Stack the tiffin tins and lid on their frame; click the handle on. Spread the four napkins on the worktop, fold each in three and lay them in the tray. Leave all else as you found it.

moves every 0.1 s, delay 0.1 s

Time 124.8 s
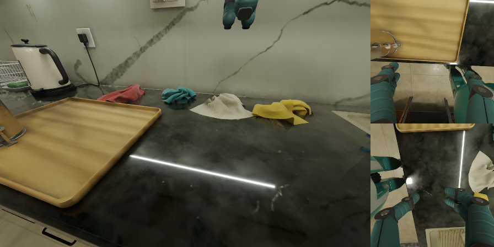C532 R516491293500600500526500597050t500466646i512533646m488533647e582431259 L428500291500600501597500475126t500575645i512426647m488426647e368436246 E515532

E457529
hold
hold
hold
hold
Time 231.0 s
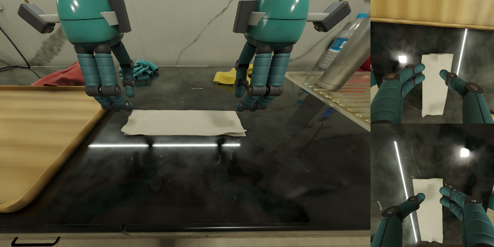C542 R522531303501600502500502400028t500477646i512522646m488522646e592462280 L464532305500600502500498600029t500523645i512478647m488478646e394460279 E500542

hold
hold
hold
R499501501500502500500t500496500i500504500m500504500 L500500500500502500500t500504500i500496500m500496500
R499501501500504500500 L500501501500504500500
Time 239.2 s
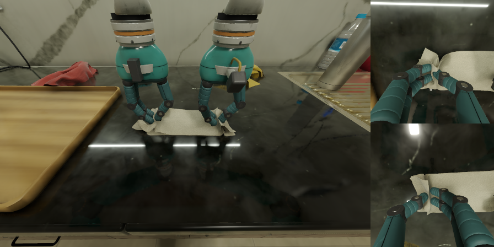C542 R511546307499600500400499502003t500483647i512504647m488503647e581474284 L474547310499600501600501498000t500510646i512491647m488494647e406470284 E500542

Ri500484491m500485491 Lt500477487i500518491m500517491
Rt500524488 Lt500478488i500518492
Li500517492
hold
hold
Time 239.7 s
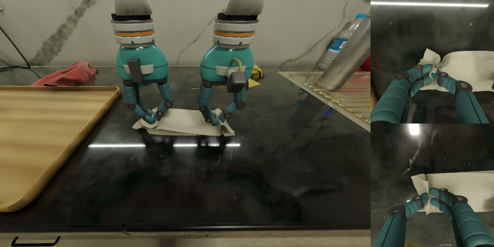C542 R511546307500600500400500502000t500485646i512502646m488503646e581474284 L474548310499600501600501498000t500507645i512493646m488495646e406470284 E500542

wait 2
R500500500 L499499500
R500496500 L499495500
R501491500 L499490500
R501486500 L500487500
R501485500 L500486499
R500486500 L500486499
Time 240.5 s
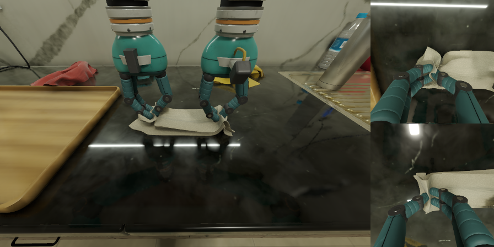C542 R511542307499600500400499502000t500486646i512502646m488503646e582471284 L474543310499600501600501498000t500507645i512493646m488495646e406468284 E500542

R500489500 L500489500
R500492500 L499493500
L499496500
hold
hold
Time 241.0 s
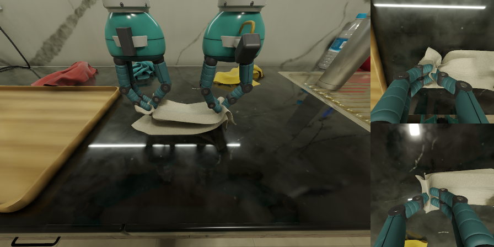C542 R511537307499600500400499502000t500486646i512502646m488503646e582468284 L473538309499600500600501498000t500507645i512493646m488495646e405465284 E500542

hold
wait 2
R500503500 L500504500
R500507500 L500507501500500499500
R500511501 L500511501
R500513501 L500513501500500498500
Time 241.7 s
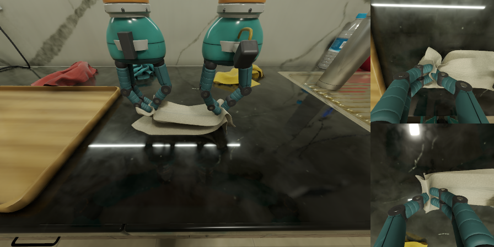C542 R511538307499600500400499502000t500486646i512502646m488503646e582469284 L474539310500600500600500498000t500507645i512493646m488495646e405466284 E500542

R500514501 L500514501499500498500
R500513501 L500514501499499498500
R500510501 L500512501
R500508501 L500508501500500499500
hold
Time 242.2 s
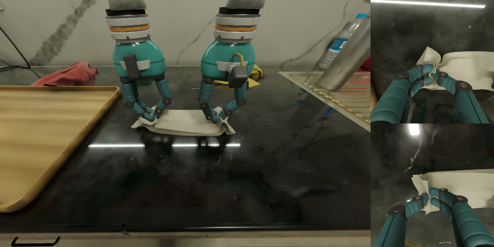C542 R511545308499600500400499502000t500486646i512502646m488503646e581473284 L473547310503600500600497499000t500507645i512493646m488495646e404470283 E500542

L500502500
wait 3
Lt500480489i500515493m500515493
L499500500t500490494i500507496m500507496
L498500500t500508499i500491500m500490500
L497500500t500521500i500480500m500479500
